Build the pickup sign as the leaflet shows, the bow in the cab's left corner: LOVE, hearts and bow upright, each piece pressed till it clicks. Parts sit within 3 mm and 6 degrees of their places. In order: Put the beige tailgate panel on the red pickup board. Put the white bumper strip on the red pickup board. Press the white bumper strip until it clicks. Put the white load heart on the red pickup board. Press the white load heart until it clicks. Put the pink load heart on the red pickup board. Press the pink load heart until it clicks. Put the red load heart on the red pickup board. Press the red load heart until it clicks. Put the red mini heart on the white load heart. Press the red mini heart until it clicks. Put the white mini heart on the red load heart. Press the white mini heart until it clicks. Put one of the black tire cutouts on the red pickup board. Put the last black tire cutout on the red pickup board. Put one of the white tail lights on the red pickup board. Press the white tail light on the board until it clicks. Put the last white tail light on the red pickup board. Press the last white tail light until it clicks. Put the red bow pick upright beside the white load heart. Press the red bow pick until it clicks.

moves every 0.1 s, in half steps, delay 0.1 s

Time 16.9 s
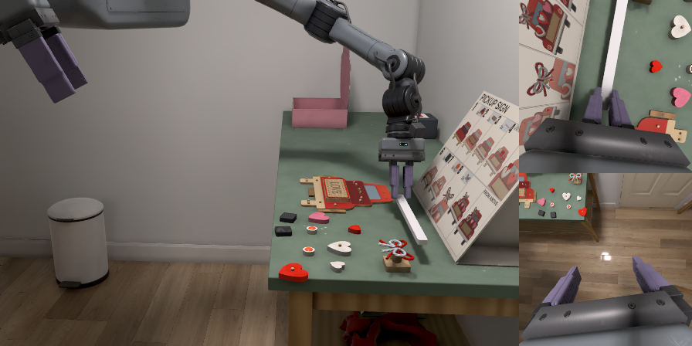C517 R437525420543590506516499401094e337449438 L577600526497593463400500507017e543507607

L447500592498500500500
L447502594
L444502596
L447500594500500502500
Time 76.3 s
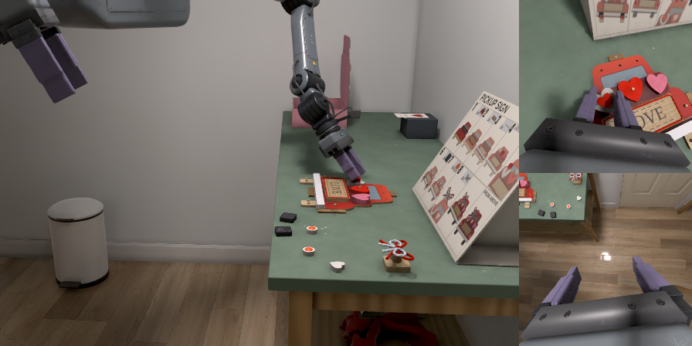C517 R437525420543590506516499401094e337448438 L566605580554577467448500415032e529490651

L500484500
hold
hold
L502500500500500500477
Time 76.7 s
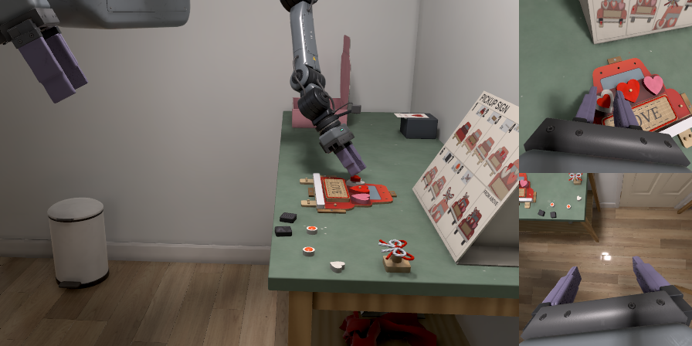C517 R437525420543590506516499401094e337448438 L566602580554577467448500415032e529488652

hold
hold
hold
hold
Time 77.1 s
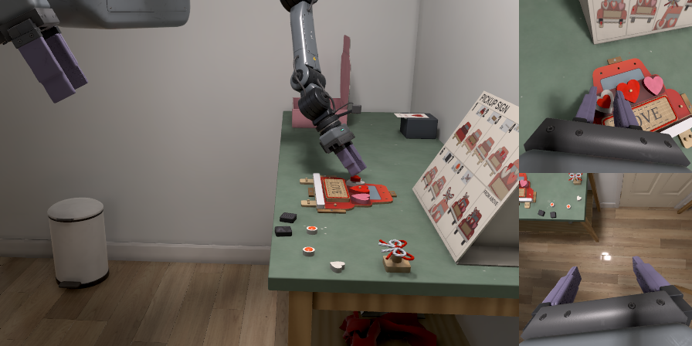C517 R437525420543590506516499401094e337448438 L566602580554577467448500415032e529488652

hold
hold
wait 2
L500502500
L500506500
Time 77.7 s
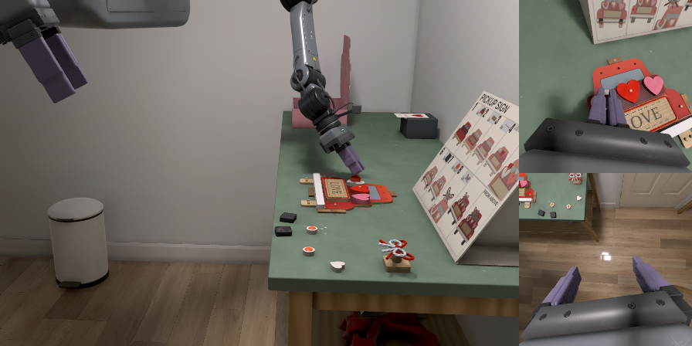C517 R437525420543590506516499401094e337448438 L566602580554577467448500415008e529488652

L500514500e509504489
L500518498
L502518496
L502524496
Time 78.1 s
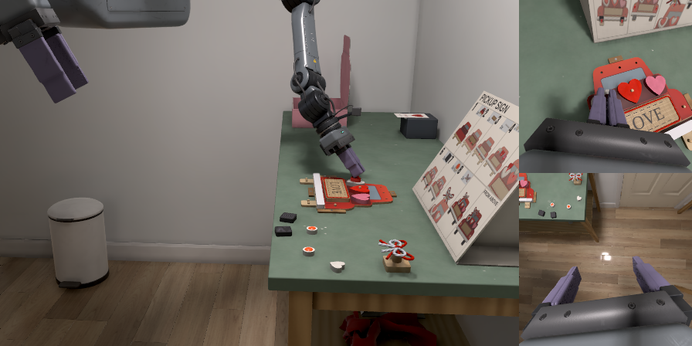C517 R438525420543590506516499401094e337448438 L567604580554577467448500415008e530489651

hold
L502520498
L500508498
L498496500502500500524
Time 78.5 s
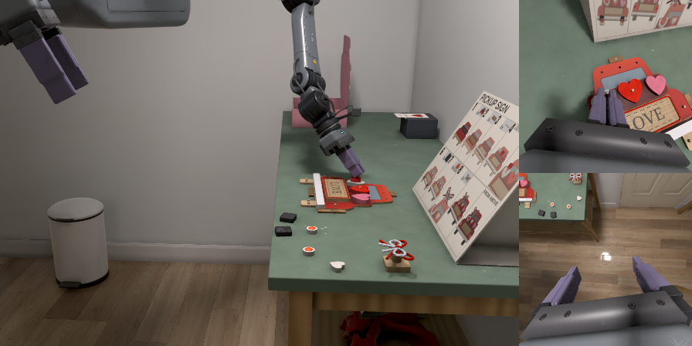C517 R438525420543590506516499401094e337448438 L567604580554577467448500415008e530489651

L498492498
hold
hold
hold
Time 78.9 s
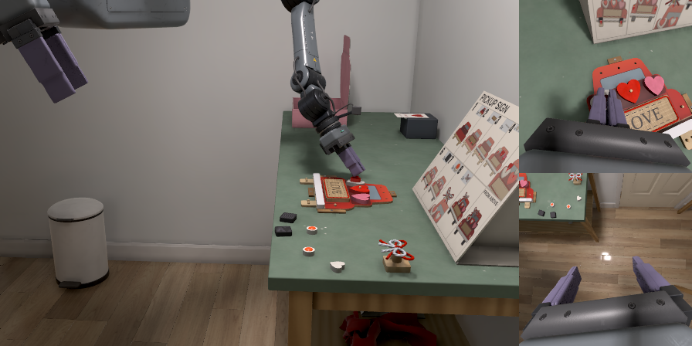C517 R437525420543590506516499401094e337448438 L566603580554577467448500415009e529488651

hold
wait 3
L500502500
L500506500
L500512500
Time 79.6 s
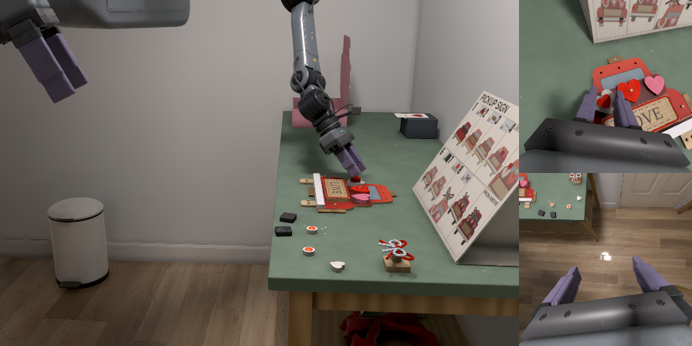C517 R437525420543590506516499401094e337448438 L566603580554577467448500415032e529488651

L500514500
L500508500
hold
hold
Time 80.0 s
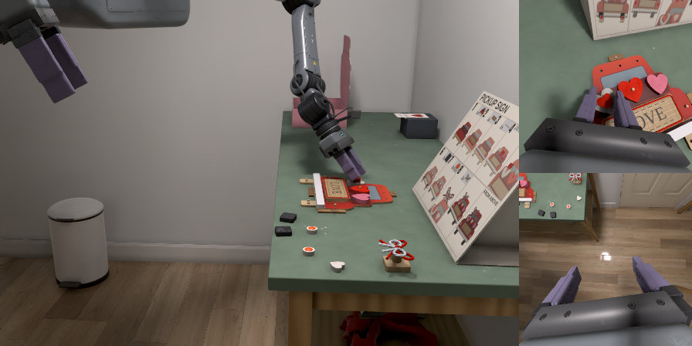C517 R437525420543590506516499401094e337448438 L566606580554577467448500415032e530490650

L500502500500500500482
hold
L500500500
hold
hold
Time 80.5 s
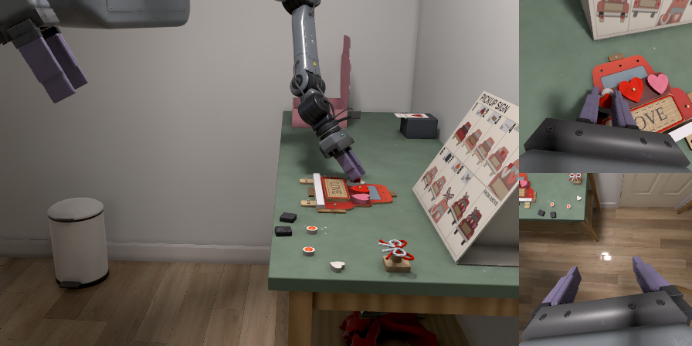C517 R437525420543590506516499401094e337448438 L566606580554577467448500415025e530490650

hold
L500498500
L500494500
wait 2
L500498500
